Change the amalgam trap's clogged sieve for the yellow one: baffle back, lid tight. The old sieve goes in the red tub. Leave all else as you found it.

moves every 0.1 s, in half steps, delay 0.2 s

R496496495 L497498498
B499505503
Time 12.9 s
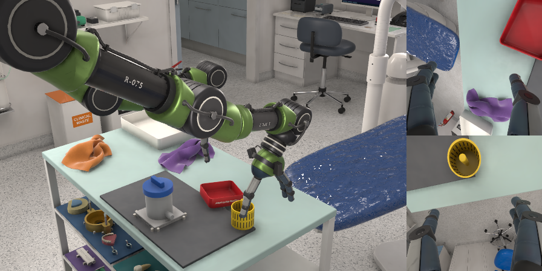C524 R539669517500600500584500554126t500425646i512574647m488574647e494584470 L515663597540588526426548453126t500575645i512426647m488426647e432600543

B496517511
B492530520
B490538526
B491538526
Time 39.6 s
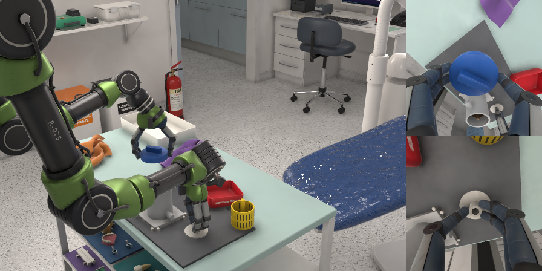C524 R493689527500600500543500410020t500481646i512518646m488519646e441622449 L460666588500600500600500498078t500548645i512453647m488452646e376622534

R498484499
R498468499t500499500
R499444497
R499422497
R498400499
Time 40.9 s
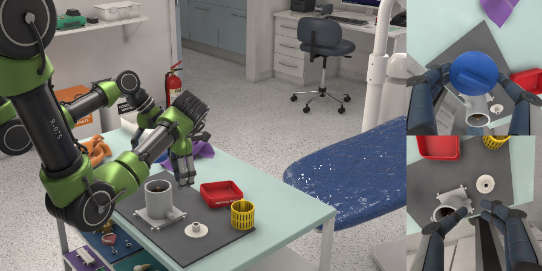C524 R482659535500600500543500410022t500480646i512519646m488519646e440622451 L460666588500600500600500498078t500548645i512453647m488452646e376622534

R448516536
R475514517
R490508505
hold
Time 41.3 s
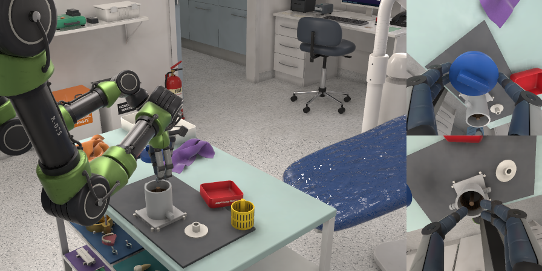C524 R468661545500600499543499410022t500480646i512519646m488519646e437622454 L460666588500600500600500498078t500548645i512453647m488452646e376622534

hold
hold
hold
hold
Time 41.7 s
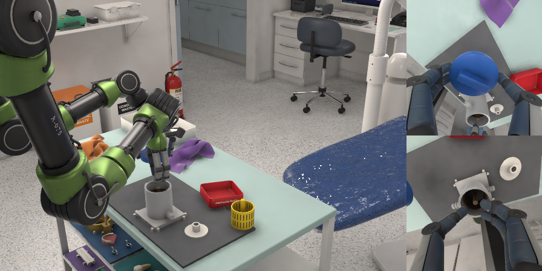C524 R466662546500600500543500410022t500480646i512519646m488519646e437622454 L460666588500600500600500498078t500548645i512453647m488452646e376622534

R499512497t500505500i500496500m500496500
R499526497501500498500
R498538496m500496500
R497538498t500506498i500496499m500495499
R498532499t500501500i500499500m500499500
R498526499t500499500
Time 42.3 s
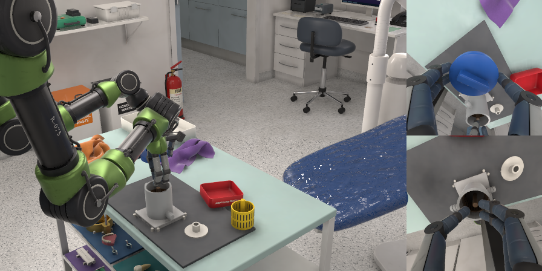C524 R466666546500600500543500410015t500484646i512516646m488516646e436622453 L460666588500600500600500498078t500548645i512453647m488452646e376622534

hold
hold
R499500497
hold
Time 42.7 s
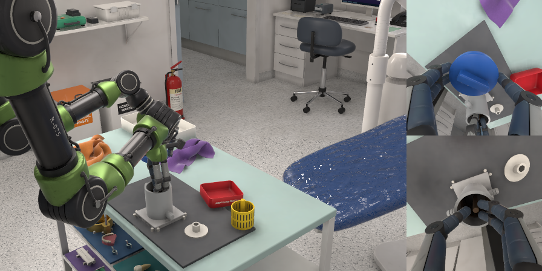C524 R466671546500600500543500410013t500485645i512515646m488514646e436622453 L460666588500600500600500498078t500548645i512453647m488452646e376622534

hold
R498502499t500504500i500496500m500496500
R498504499
R498504499t500504500m500495500
R499504497t500505500i500496500m500495500
Ri500497501m500495500
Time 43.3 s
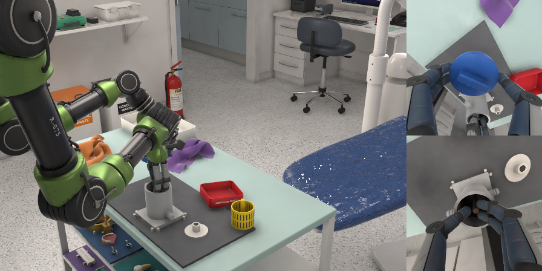C524 R466671546500600500543500410008t500487645i512512646m488512646e436622453 L460666588500600500600500498078t500548645i512453647m488452646e376622534

R499502497t500499500i500497501m500501500
Rt500502499i500500499m500499499
Rt500505498i500498498m500496498
Rt500506497i500498498
Rt500505498
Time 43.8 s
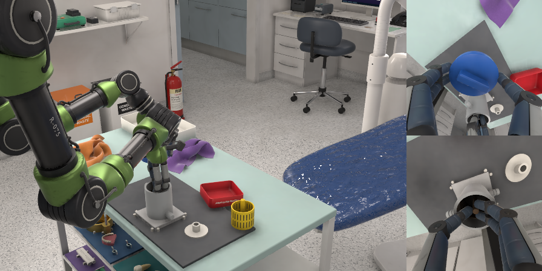C524 R466672546500600500543500410002t500489645i512508646m488509646e436622452 L460666588500600500600500498078t500548645i512453647m488452646e376622534

hold
R499498497i500499500
R499488497
R499476497
R499464497
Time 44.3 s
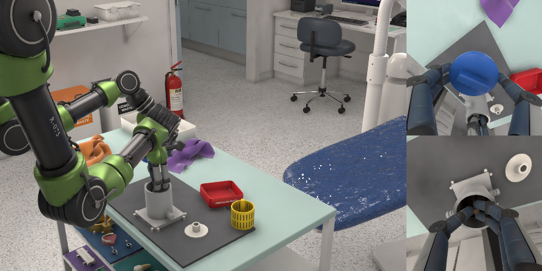C524 R466672546500600500543500410001t500491645i512508646m488508646e436622453 L460666588500600500600500498078t500548645i512453647m488452646e376622534

R498452499
R498440499
R498430499i500498499
R498424499i500497499
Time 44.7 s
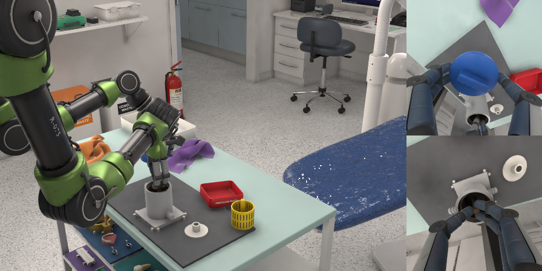C524 R466667546500600500543500410001t500491645i512509646m488508646e436622453 L460666588500600500600500498078t500548645i512453647m488452646e376622534

R500422500t500505498m500495498
R503416499
R512416503500506500500
R544438521500520500500
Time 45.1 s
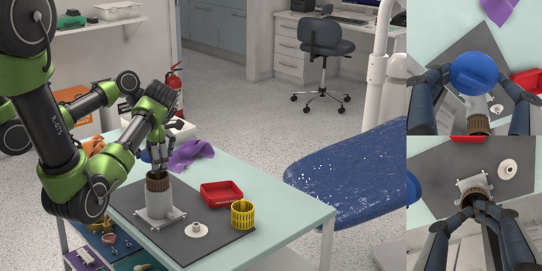C524 R466654546500600500543500410001t500491645i512509646m488508646e437622455 L460666588500600500600500498078t500548645i512453647m488452646e376622534

R579468539500536500500
R607492552500546500500
R618504557500552500500
R620510558500552500500
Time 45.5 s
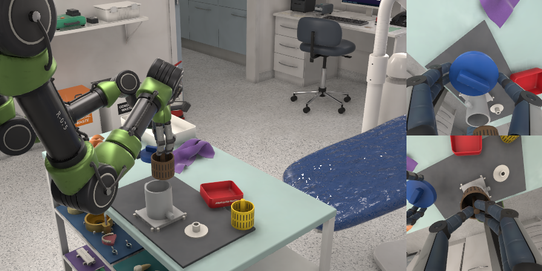C524 R473643550500600500534500406000t500491645i512509646m488508646e441619462 L460666588500600500600500498078t500548645i512453647m488452646e376622534

R616514556501552498500
R611526552501550498500
R602540549502548497500
R584564540502538497500
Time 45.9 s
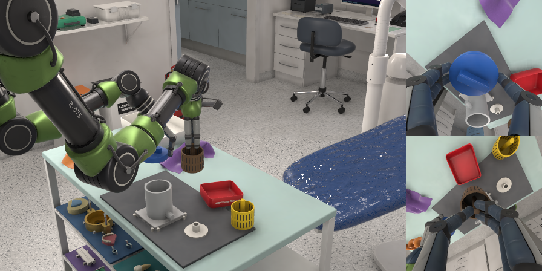C524 R493645561499600499503499400000t500491645i512509646m488508646e451613472 L460666588500600500600500498078t500548645i512453647m488452646e376622534

R562580530502528497500
R535580515501516498500
R517564506501510498500
R506538499
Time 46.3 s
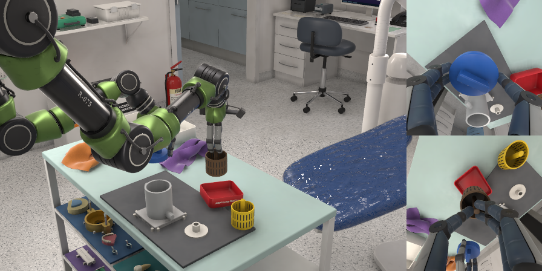C524 R510657569500600500478499403000t500491645i512509646m488508646e458606480 L460666588500600500600500498078t500548645i512453647m488452646e376622534

R499518497
hold
hold
hold
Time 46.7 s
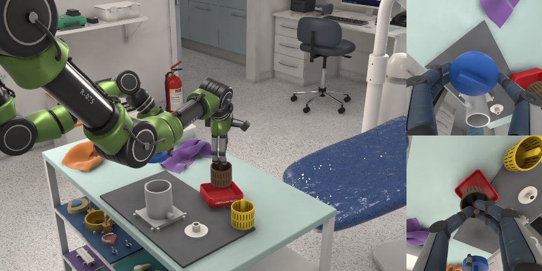C524 R512663570500600500475500403000t500491645i512509646m488508646e459605481 L460666588500600500600500498078t500548645i512453647m488452646e376622534

R499508494
R499520490
R499536490
R500546493
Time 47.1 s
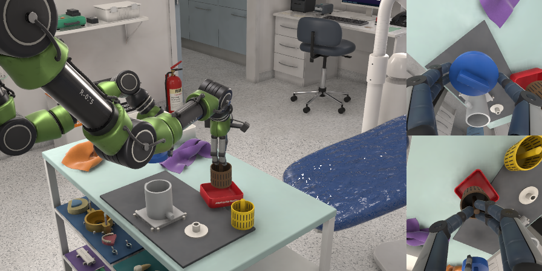C524 R511664570500600500475500403000t500491645i512509646m488508646e458605480 L460666588500600500600500498078t500548645i512453647m488452646e376622534

R499544494
R499534497
R498524499
R498518499
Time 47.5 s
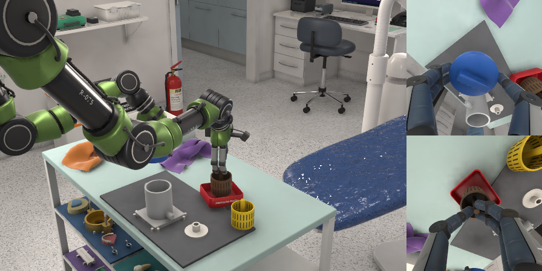C524 R512671569500600500475500403000t500491645i512509646m488508646e459606480 L460666588500600500600500498078t500548645i512453647m488452646e376622534

hold
hold
hold
Rm500496499
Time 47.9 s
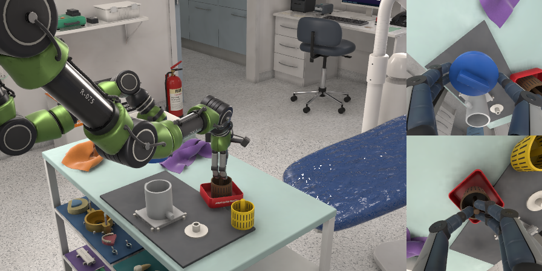C524 R512675569500600500475500403000t500491645i512509646m488508646e459605481 L460666588500600500600500498078t500548645i512453647m488452646e376622534

Rt500502499i500499499m500498499
R498500496t500498500i500502500m500503500
Rt500495501i500505501m500505501
Rt500495501m500506501
Rt500496501i500504501m500505501
Rm500502500
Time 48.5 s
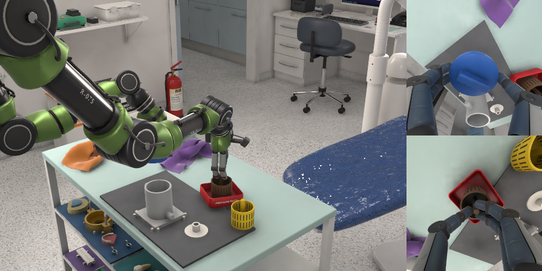C524 R512675569500600500475500403004t500489645i512510646m488509646e459605481 L460666588500600500600500498078t500548645i512453647m488452646e376622534

Ri500501500
hold
hold
R499496497
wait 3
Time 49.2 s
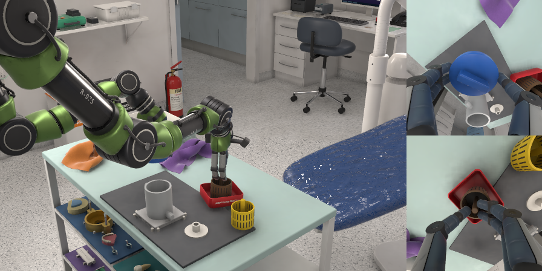C524 R512675569500600500475500403011t500485646i512514647m488513646e459605481 L460666588500600500600500498078t500548645i512453647m488452646e376622534

Rt500494500i500514500m500498500
hold
Ri500515500
Ri500512500
hold
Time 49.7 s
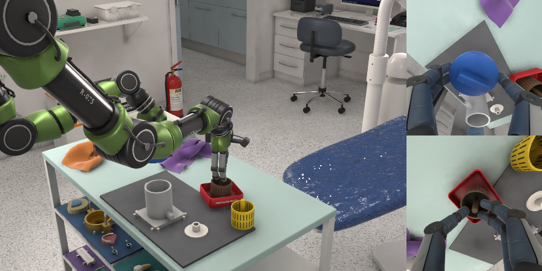C524 R512675569500600500475500403019t500481646i512522647m488512647e459605481 L460666588500600500600500498078t500548645i512453647m488452646e376622534

hold
hold
hold
hold
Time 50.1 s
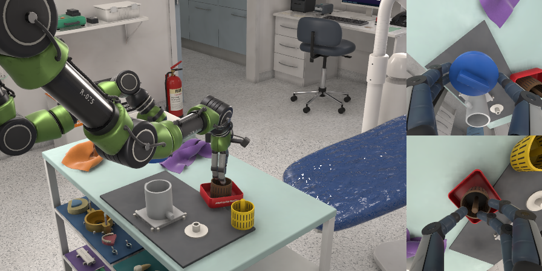C524 R512675569500600500475500403026t500479646i512534647m488511646e459605481 L460666588500600500600500498078t500548645i512453647m488452646e376622534

R497482498
R498464496
R499440494501498498500
R505430484501494498500
R519434453500478500500
R531452418499462502500
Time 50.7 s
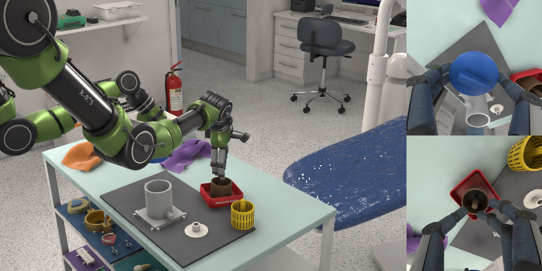C524 R512670569501600500475500403026t500479646i512534647m488511646e458606480 L460666588500600500600500498078t500548645i512453647m488452646e376622534

R542472389499450502500
R546488380500444500500
R546502380502444501500 Lt500482499i500514498m500516500
R541512391502450501500
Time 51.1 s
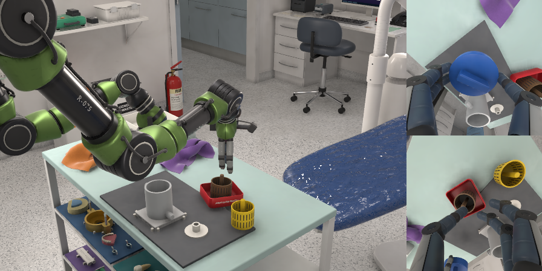C524 R516661557501600500493500400026t500479646i512534647m488511646e459609473 L460666588500600500600500498078t500548645i512453647m488452646e376622534

R530524420499462502500
R518530450499476502500
R507524478
hold
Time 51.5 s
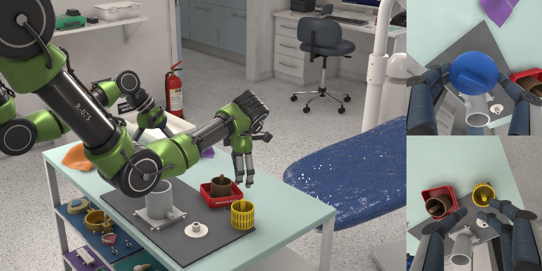C524 R524662538501600501524501403026t500479646i512534647m488511646e462612464 L460666588500600500600500498078t500548645i512453646m488452647e376622534

R499502497
hold
hold
hold
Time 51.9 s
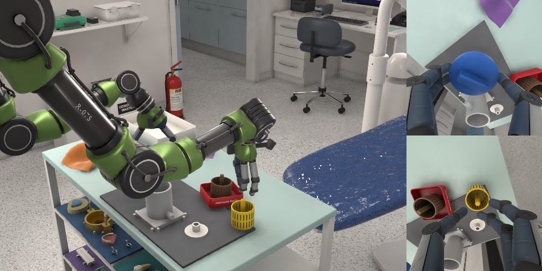C524 R525666536500600501529501404026t500479646i512534647m488511646e463612463 L460666588500600500600500498078t500548645i512453646m488452647e376622534

hold
R496508495498500499500t500504500i500491500m500505500
R495520490i500488500
R494530487i500488500m500504500
R496534488i500488500
R497534493t500505498i500498499m500497499
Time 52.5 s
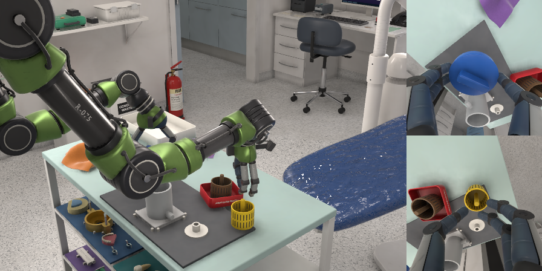C524 R525667535500600500529500404022t500482646i512528647m488514646e463612463 L460666588500600500600500498078t500548645i512453646m488452647e376622534

R497530498t500500499i500497500m500501500
R496526502t500499500i500497500m500501500
R496522502i500496500
hold
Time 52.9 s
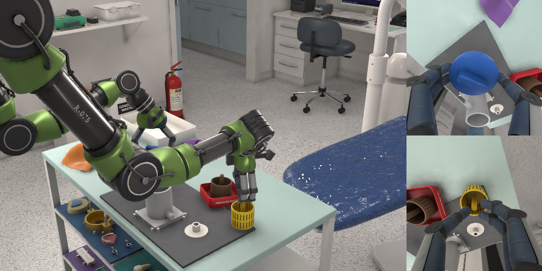C524 R525673534500600500528500404015t500485645i512520646m488515646e463613462 L460666588500600500600500498078t500548645i512453646m488452647e376622534

hold
R498500499
hold
hold
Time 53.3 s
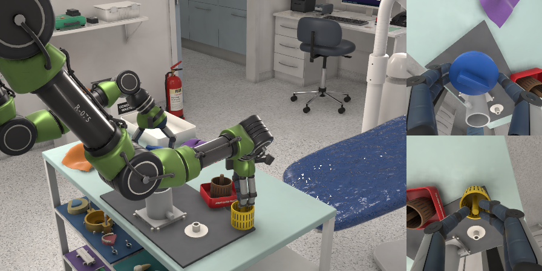C524 R525676534500600500529500404016t500483645i512516647m488516646e463612463 L460666588500600500600500498078t500548645i512453646m488452647e376622534

Rt500504500i500496500m500496500
Rt500505500i500495500
Rt500505500i500495500m500496500
Rt500505500i500495500m500495500
Rt500505500i500495500
Rt500505500i500495500m500495500
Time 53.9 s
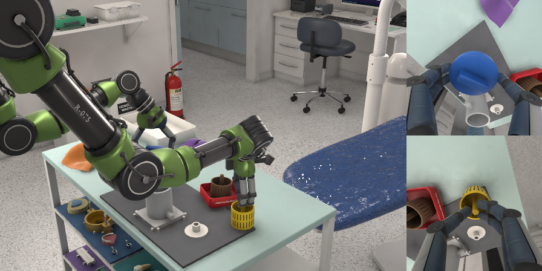C524 R525676534500600500529500404008t500487645i512512647m488513646e463612463 L460666588500600500600500498078t500548645i512453646m488452647e376622534

Rt500499500i500499500m500495500
Rm500495500
Rt500504498i500497498m500499499
Rt500509497i500495498m500498498
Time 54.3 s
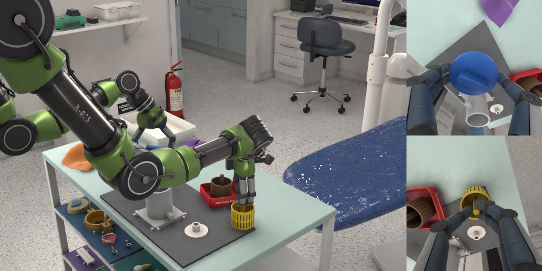C524 R525676534500600500529500404002t500490646i512509647m488509647e463612463 L460666588500600500600500498078t500548645i512453646m488452647e376622534

Rm500499499
Rt500506498m500497499
hold
Rt500505498
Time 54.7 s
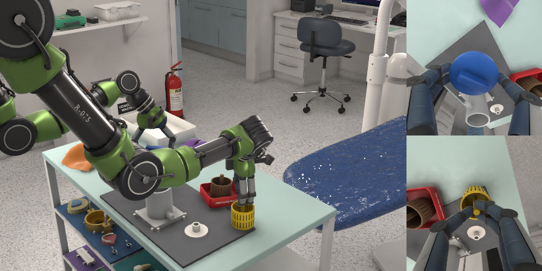C524 R525676534500600500529500404000t500492645i512508647m488509647e463612463 L460666588500600500600500498078t500548645i512453646m488452647e376622534

Rm500496498
Ri500495498
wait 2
R498486499t500506498
R498470499
R498442499
R497420498m500495498
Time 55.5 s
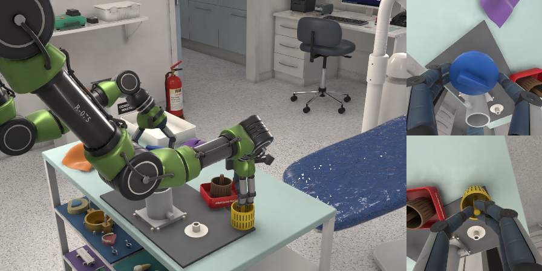C524 R525676534500600500529500404000t500492645i512508647m488509646e463612463 L460666588500600500600500498078t500548645i512453646m488452647e376622534

R491396499
R482384503t500506497i500494498
R455388507500496500500
R428404513500494500500
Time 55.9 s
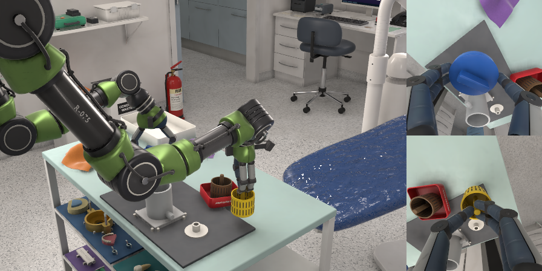C524 R524664534500600500529500404000t500492645i512508647m488509646e462613462 L460666588500600500600500498078t500548645i512453646m488452647e376622534

R398436518499492502500
R382462524499490502500
R372484525499490502500
R370494526500490500500
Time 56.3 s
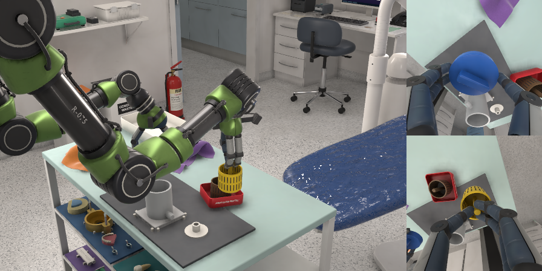C524 R511646537501600500532500405000t500493645i512508647m488509646e455615462 L460666588500600500600500498078t500548645i512453646m488452647e376622534

R368498525500490500500
R371500524499490502500
R373500523499490502500
R381502523499490502500
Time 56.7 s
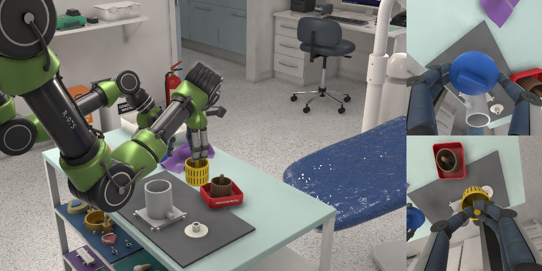C524 R491645541501600500537500407000t500493645i512508647m488509646e447618460 L460666588500600500600500498078t500548645i512453646m488452647e376622534

R405510518502492501500
R436518511
R467516503502498501500
hold
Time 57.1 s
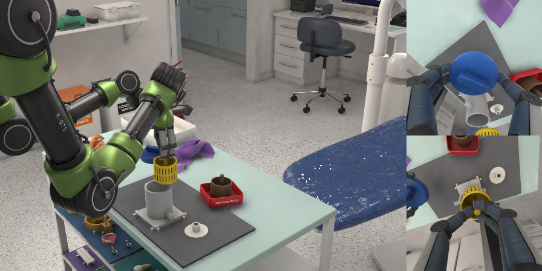C524 R470645545501600499542499409000t500493645i512508647m488509646e440620458 L460666588500600500600500498078t500548645i512453646m488452647e376622534

R497502498
hold
hold
hold
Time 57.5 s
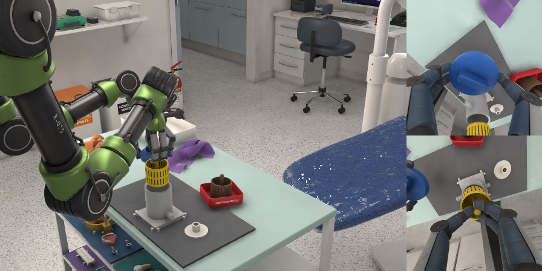C524 R466648546500600500543500410000t500493645i512508647m488509646e438621456 L460666588500600500600500498078t500548645i512453646m488452647e376622534

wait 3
R500506496503500502500
R500514496506500502500
R500518496506500502500
R500514496
